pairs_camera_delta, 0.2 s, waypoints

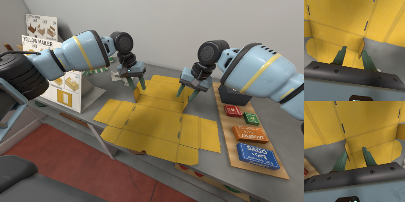R 147 -21 517, -22 63 75, -94 -35 2, 47. L -66 -67 563, 22 71 66, -94 -3 35, 46. Base. Camera 1221, 0 -71 -70

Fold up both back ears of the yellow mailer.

R: position x=-25 y=+12 z=+16 rotation rx=-0.5 ry=-2.1 rz=+2.1 grip=-11 | L: position x=+22 y=+20 z=+8 rotation rx=-2.0 ry=+1.4 rz=-1.4 grip=-11 | base forward=+0 left=+0 turn_left=+0.0
